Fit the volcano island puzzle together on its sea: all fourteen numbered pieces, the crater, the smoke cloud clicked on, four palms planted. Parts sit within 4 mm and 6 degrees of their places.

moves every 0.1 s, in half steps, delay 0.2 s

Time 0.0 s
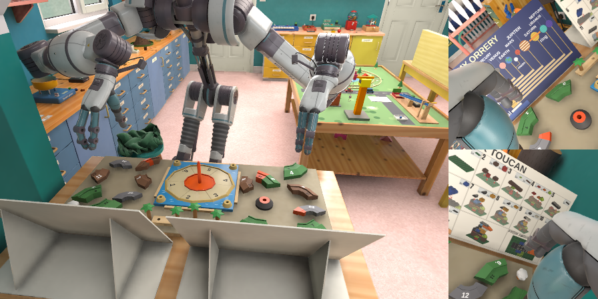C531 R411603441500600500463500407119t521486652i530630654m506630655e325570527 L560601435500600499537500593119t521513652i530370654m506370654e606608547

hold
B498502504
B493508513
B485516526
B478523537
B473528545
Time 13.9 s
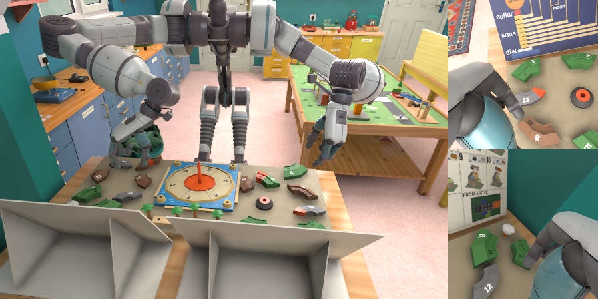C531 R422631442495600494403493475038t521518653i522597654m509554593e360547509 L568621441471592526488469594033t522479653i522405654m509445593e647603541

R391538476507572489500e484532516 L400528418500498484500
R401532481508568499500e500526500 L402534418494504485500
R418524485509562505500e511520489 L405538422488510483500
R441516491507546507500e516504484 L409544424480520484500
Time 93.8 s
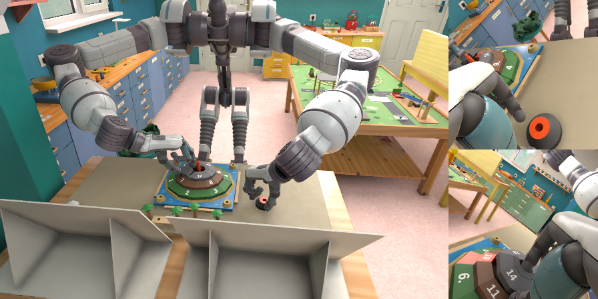C531 R466639448538592508590461518017t522533653i523586655m509556579e354572517 L527652421498600502568503427025t522473653i522411655m509446592e606569482

Rt500494500
Ri499500500
Rt500496501i500498500
hold
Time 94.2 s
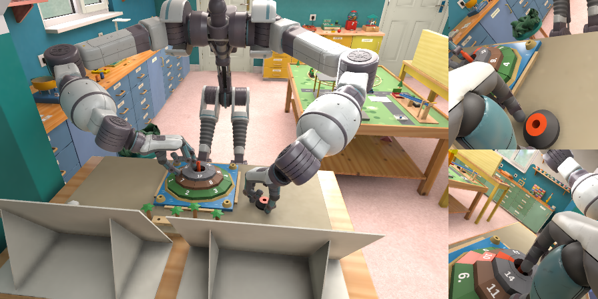C531 R466639448538592508590462518022t522530653i523588654m509556579e354572517 L528654421498600501568502427025t522473653i522411655m509446592e606569483

R500500500i500499500 L502500502
R500496500t500498500 L509500507
R498488500t500499500 L518500516500502500500
R490472497498506500500i500501500m500499503 L531500529
R475464493496516502500i500503500m500499508e471468527 L543500542e548490531
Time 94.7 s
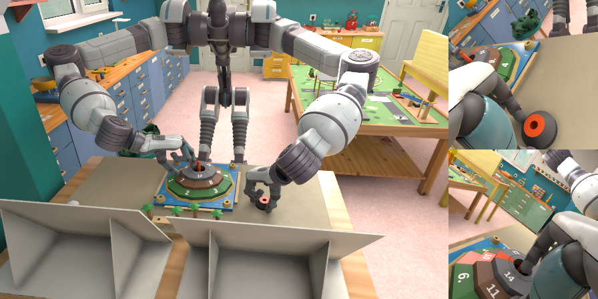C531 R466639448538592508590461518025t522526653i522587654m509556579e354572517 L529654422498600501568502427025t522473653i522411655m509446592e607569483

R440474483491540507500t500499500i500504500m500498509e444458561 L558500554e561488542
R406490472485560512500m500500508e426452591 L565500563e568490549
R390502468484570516500m500500506e428446597 L568500565502502500500e568492555
R394504466484570518500e447434580 L565500561e562492553
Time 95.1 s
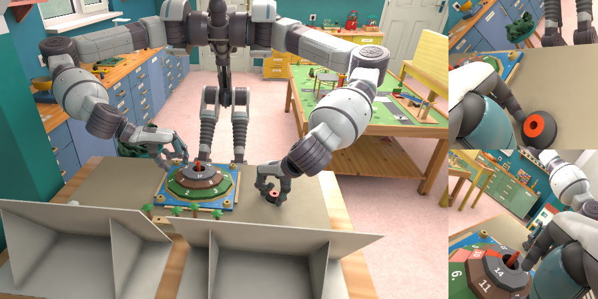C531 R457633444534594496594466501026t522526653i522590654m509554588e347566524 L539654431498600501568502426024t521473653i522411655m509446592e617568490

R414506469488560515500 L560500554e554494550
R435506477491546511500e481442532 L553502546502502502500e545494545
R445506480493538511500e492448519 L549502545
R452506483495532511500 L554502550502502500500
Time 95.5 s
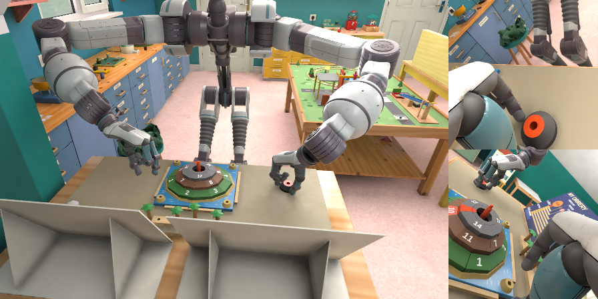C531 R435634437517595474588474461027t522525653i522591654m509554592e336554540 L552654444498600501567502426025t521473653i522411655m509446592e631566502

R458502485497528508500e499472506 L563502559502504498500
R462508486499528510500e492512517 L567504563
R456508483497530512500e488540519 L565500559502504500500
R443502472498540514500e488548521 L556500548
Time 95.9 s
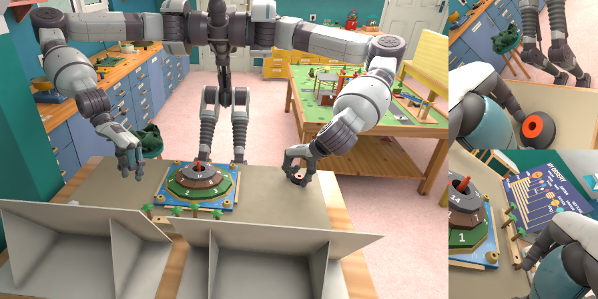C531 R425636433504595470578478442027t522525653i522591654m509554592e335545543 L565654456498600501565502424025t519473653i522411655m509446592e641564513

R426512470500550516500e493548513 L543502542502502500500
R413508461498558518500e500532500 L536502532500502500500
R403518458500566522500e510526479 L527504527502502500500
R400512453503570524500e521514457 L520500516502502500500
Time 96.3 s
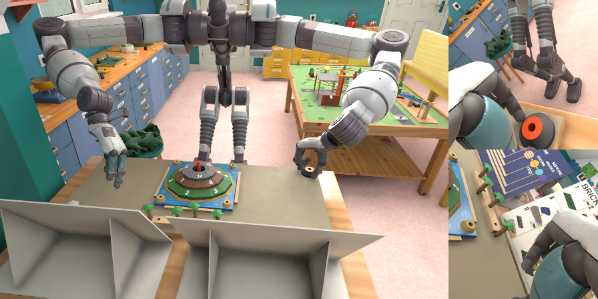C531 R411637428485595471558485420027t522525653i522591654m509554592e333553546 L576654466498600501564502423025t521474653i522411655m509446592e650562525

R408512454506564521500 L511502507
R423512462508552517500 L502502502t500499500
R445508474506538513500
R466504486503524510500 Lt500498500i499501500
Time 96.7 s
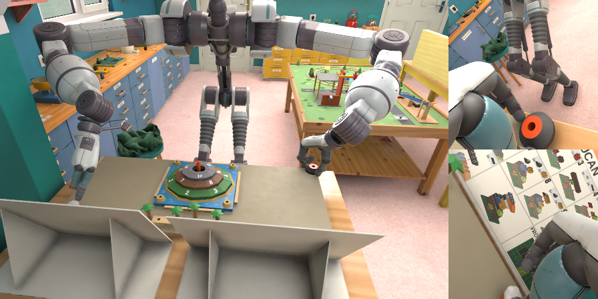C531 R390639419462592487518493402027t522525653i522591654m509554592e336557540 L579654469498600501563502422025t521474653i522410655m509446592e652562529

R485502496503512506500
Li500502500
hold
R502502500
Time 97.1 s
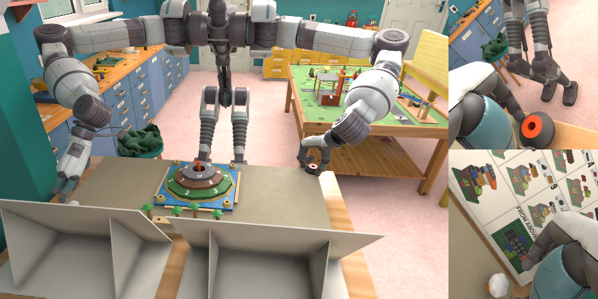C531 R383640417456590495502496400027t522525653i522591654m509554592e339557534 L579654469498600502563502422025t521473653i522410655m509446592e652562529

hold
Li500502500
R500502500
hold
Li500503499
hold
Lt500498499
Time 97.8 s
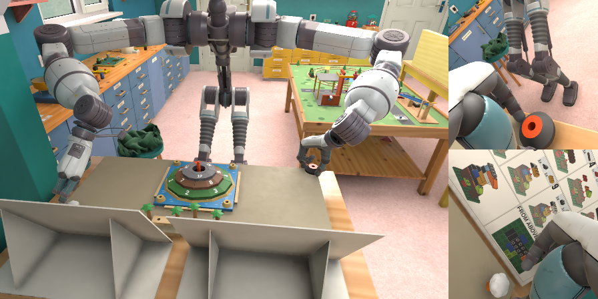C531 R383640417456590495502496400027t522525653i522591654m509554592e340558534 L579654469498600502563502422025t521473653i522410655m509446592e652562529

hold
Lt500499500i499500500
Lt500503500i499496500
L502500502t500508500i499491500
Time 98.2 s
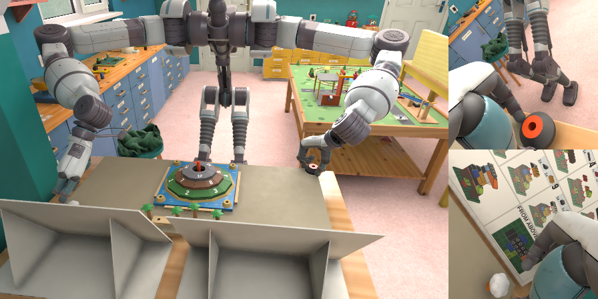C531 R383640417456590495502496400027t522525653i522591654m509554592e340558534 L579654469498600502563502422024t521473653i522412654m509446592e652562529

L507500505t500511500i499489500
L511500509t500507500i499493500
R502500500 L513502511i500498500
L515504512
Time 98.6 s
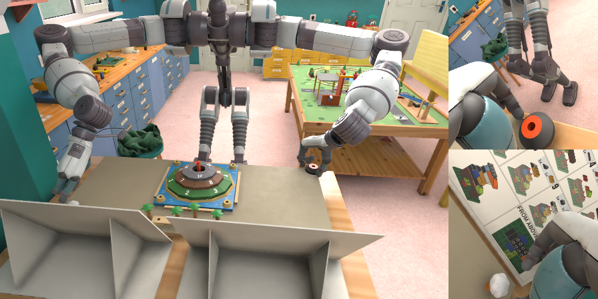C531 R383640417456590495502496400027t522525653i522591654m509554592e340558534 L580654470498600502563502422035t521480653i521403654m509446592e653562530

L511506509
L504510504t500498500
L500508500t500494500i500504500
L500506498i500505500
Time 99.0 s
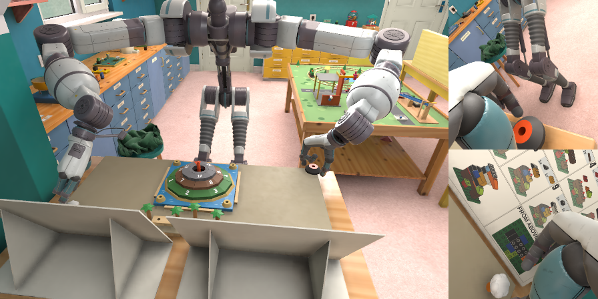C531 R383640416456590495502496400027t522525653i522591654m509554592e340558533 L582655472498600502563502422040t521484653i521401654m509446592e654562533

Lt500496500i500505500
Lt500496500i500501500
Li501504500
Lt501491499i501510499m500500497
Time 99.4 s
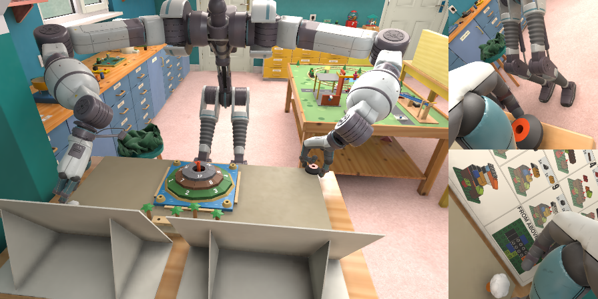C531 R383640416456590495502496400027t522525653i522591654m509554592e340558533 L583656472498600502563502422033t521479653i521405655m509446592e654562532

Lt501485498i502517498m500501496
L500496500m500500496
L500488500t501483497i502517497m500500496
L479474496498494500500t502482497m500500496
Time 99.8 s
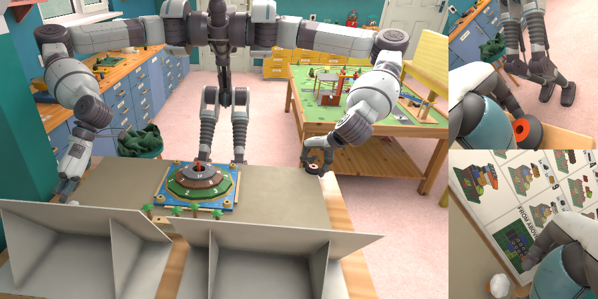C531 R383640416456590495502496400027t522525653i522591654m509554592e340558533 L583656472498600502563502422031t521478653i521407655m509447589e654562532

L451462489500486500500m500500496
L422456485500478500500m500500496e489488477
L399456479500472500500
L389456476500468500500m500500497
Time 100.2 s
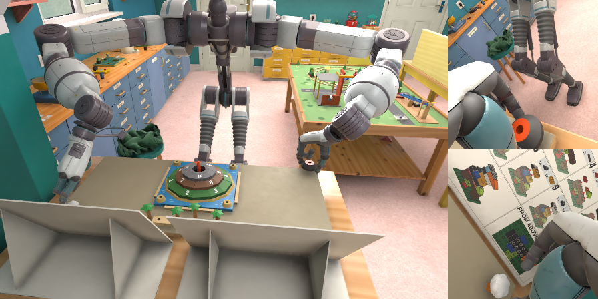C531 R383640417456590495502496400027t522525653i522591654m509554592e340558533 L576650471498600501568502427031t521478653i522407655m509446584e654562532

L387458476500468502500
L387458476498466502500m500499498e475490458
L386460474498466502500e473488457
L384460475498466504500m500498498e469486453
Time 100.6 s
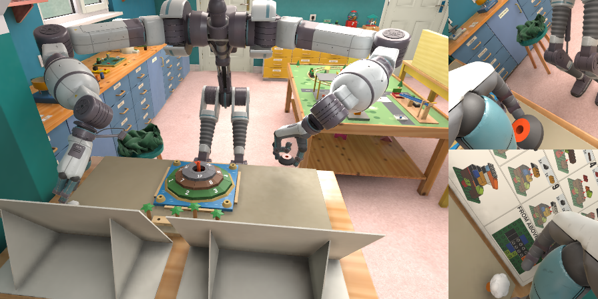C531 R383640416456590495502496400027t522525653i522591654m509554592e340558533 L552641466499600501583502444031t522477653i522407655m509446581e649560524

L384464475498466504500
L385464477498466502500
L383464477498466502500e456484445
Re500494498 L383466475498466502500e447476441
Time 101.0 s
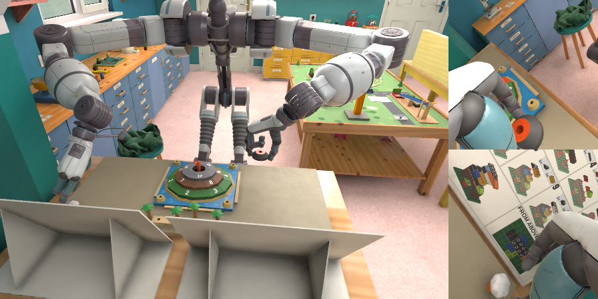C531 R383640417456590495502496400027t522525653i522591654m509554592e340558533 L528632460498600500594502467032t522477653i522407655m509444578e642558513

L383470475498466502500e443474440
L381474475498466502500e433472437
L381482475498466502500e429470437
L391494476498468502500e427472442
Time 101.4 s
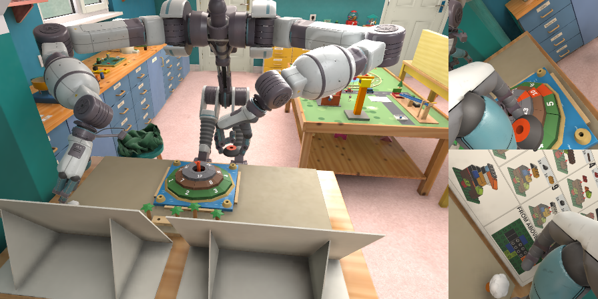C531 R383640417456590495502496400027t522525653i522591654m509554592e340557533 L499625455498600500600502494032t522477653i522407655m509444578e627551496

L407510480498472502500
L436520487496482502500
L467526494496490502500
L490522497
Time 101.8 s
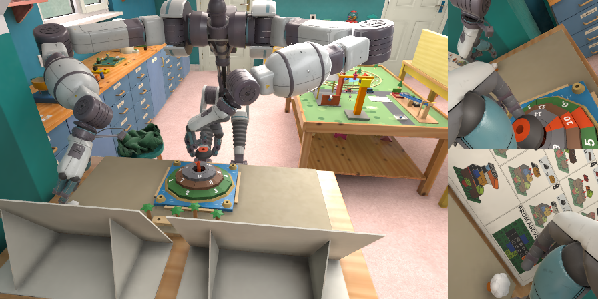C531 R383640416456590495502496400027t522525653i522591654m509554592e340557533 L481625451498600500599502513032t522477653i522407655m509444578e615547487

hold
hold
hold
L500506500
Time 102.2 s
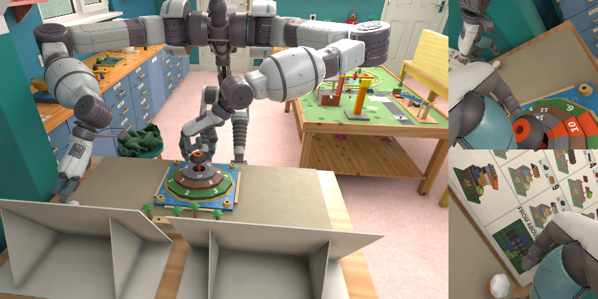C531 R383640416456590495502496400027t522525653i522591654m509554592e340557533 L478629450497600498599503515032t522477653i522407655m509444578e611549484

L502512500498500500500
L502518500
L500518500
L500516500e498502498
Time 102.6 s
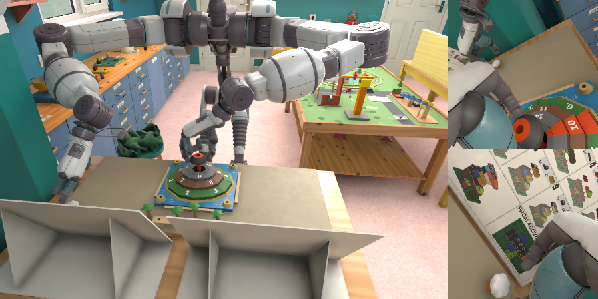C531 R383640416456590495502496400027t522525653i522591654m509554592e340557533 L478630450497600498599503515032t522477653i522407655m509444578e611549485

L500512500e498500498
L500512500e500504500
L500516500e498508498
L500514498e498506498
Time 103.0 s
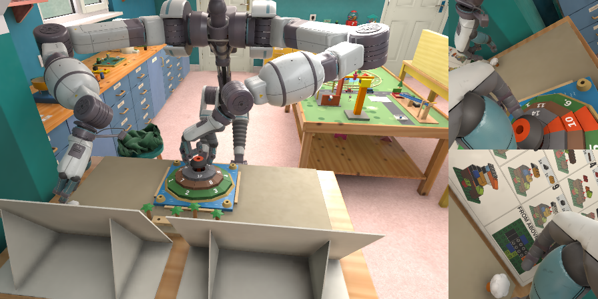C531 R383640416456590495502496400027t522525653i522591654m509554592e340557533 L478634450497600497599503515032t522477653i522407655m509444578e611550484

L500514500e498504498
L500506500
hold
hold
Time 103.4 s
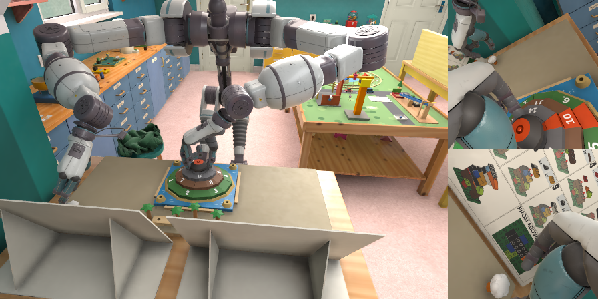C531 R383640416456590495502496400027t522525653i522591654m509554592e340557533 L478636450497600497599503515032t522477653i521407655m509444578e610552484

hold
R500508498 L500498500t501487498i502513498
R500520498 Lt500496500i500504500
R500536498 Lt500501500i500499500
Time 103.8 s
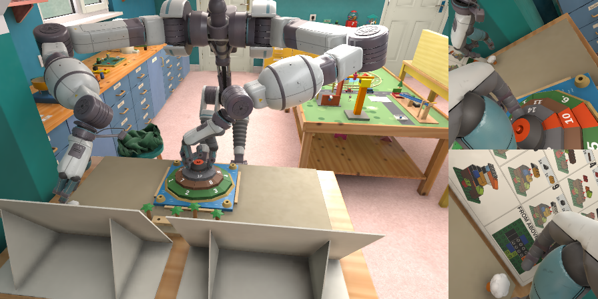C531 R383640416456590495502496400027t522525653i522591654m509554592e340557533 L478637450497600497599503515032t522477653i521407655m509444578e610552484

R498546498
R498542500 Lt500501500
R500526500t500502500i500499500 Li500499500
R500514502t500506500i500496500 Lt500503500i500497500
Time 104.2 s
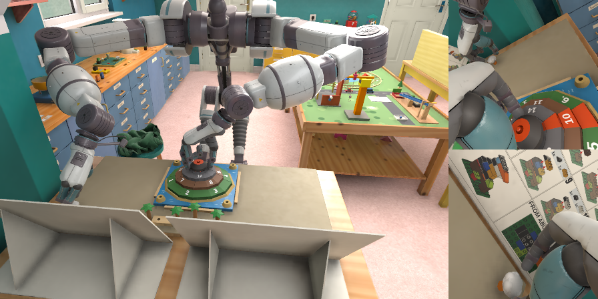C531 R383648416456590496502496400027t522525653i522591654m509554592e341560532 L478636450497600497599503515035t521479653i521405655m509444578e610552484

Lt500505500i500495500m500501504
Rt499505500i500496500 Lt500503500i500497500m500502508
Rt499504500i500496500 Lm500502509
Rt500501500i500499500 Lm500500509
